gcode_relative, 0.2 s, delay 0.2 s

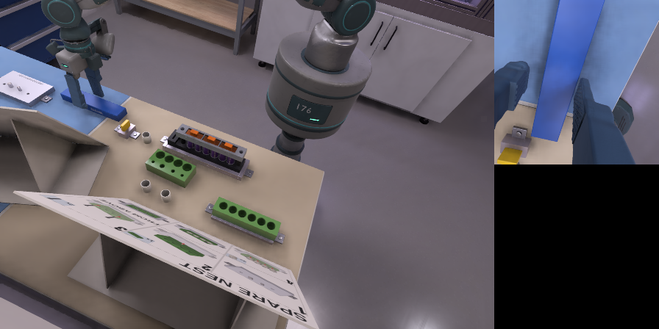R 414 -645 37, 0 0 -100, -100 10 0, 56. Base. Camera 950 -111 605, -61 -5 -79, -26 95 14

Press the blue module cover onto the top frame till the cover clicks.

G91 G1 X0.0 Y-0.5 Z-3.5 A0.3 B0.0 C0.2 S31.7
